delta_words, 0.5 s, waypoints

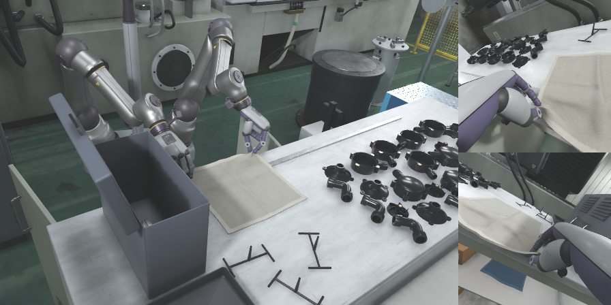R -83 753 940, 29 95 -13, 51 -27 -82, 0, tips 19 52 136, 24 68 137, 6 37 93, -11 28 73. L 140 719 1057, -7 97 -22, -98 -3 20, 0, tips 19 -42 135, 23 -59 136, 5 -32 79, -11 -28 71. Camera 764, 4 57 82, 100 -8 0

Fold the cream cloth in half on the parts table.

R right 2 up 10 near 3 open 1t500516493i499485495m500498494r500499498 L right 0t500484494i499513495m500501500r500500500
